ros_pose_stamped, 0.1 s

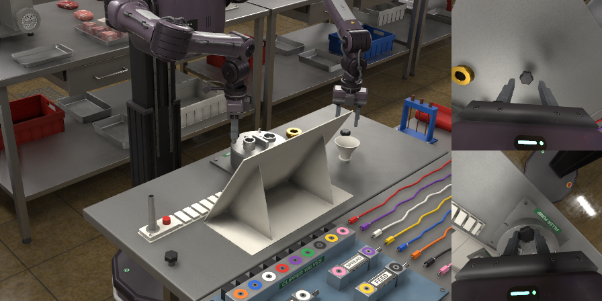R 326 -5 114, 1 0 -100, -73 68 0, 30. L 449 399 67, 0 0 -100, 80 60 0, 50. Base. Camera 1596 -1192 1013, -65 59 -49, 67 75 1
right_pose: {position: {x: 0.3257, y: -0.0054, z: 0.1135}, orientation: {x: -0.398, y: 0.917, z: -0.001, w: 0.003}}
right_gripper: {position: 0.0304}
left_pose: {position: {x: 0.4486, y: 0.3990, z: 0.0671}, orientation: {x: 0.450, y: 0.893, z: 0.000, w: 0.000}}
left_gripper: {position: 0.0498}
base: {forward: 0.0000, left: 0.0000, turn_left: 0.000}

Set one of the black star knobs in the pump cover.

right_pose: {position: {x: 0.3238, y: -0.0054, z: 0.1110}, orientation: {x: -0.608, y: 0.794, z: -0.001, w: 0.002}}
right_gripper: {position: 0.0454}
left_pose: {position: {x: 0.4486, y: 0.3991, z: 0.0670}, orientation: {x: 0.450, y: 0.893, z: 0.000, w: 0.000}}
base: {forward: 0.0000, left: 0.0002, turn_left: 0.000}
